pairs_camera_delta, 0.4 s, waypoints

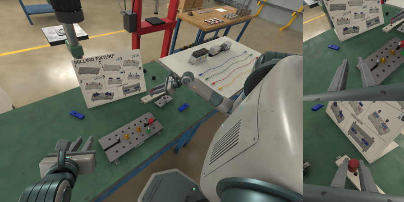R 2 -63 954, -81 26 52, 20 -72 66, 27. L -249 148 527, -16 -19 97, 99 -2 16, 28. Camera 1603, 10 -66 -75

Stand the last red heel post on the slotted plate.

R: position x=-66 y=+50 z=-145 rotation rx=+1.7 ry=-11.6 rz=-12.6 grip=-26 | L: position x=+0 y=+0 z=+0
